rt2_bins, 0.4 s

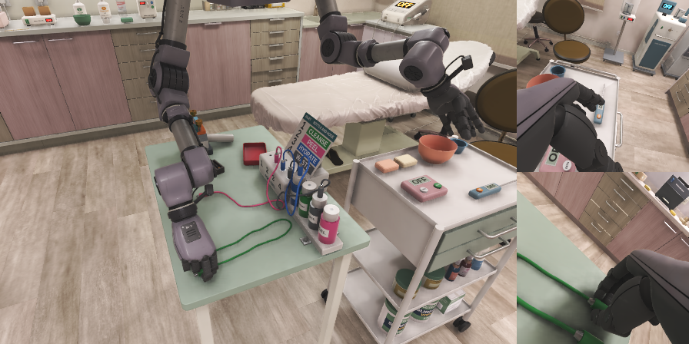R 483 -476 15, 0 -2 -100, 100 -7 0, 12, tips 15 33 124, 22 60 125, 5 60 125, -12 40 58, -27 38 53. L 695 177 262, 70 -7 -71, 15 -96 25, 96, tips 15 12 123, 26 -105 124, 5 -106 125, -16 -106 122, -40 -102 103. Base. Camera 947 -662 623, -67 49 -57, 59 81 0

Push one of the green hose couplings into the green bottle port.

0 128 128 128 128 128 128 189 128 123 129 129 134 128 128 132 129 128 128 133 128 128 132 128 128 128 128 128 128 0 128 128 128 128 128 128 128 128 128 128 128 128 128 128 128 128 128 128
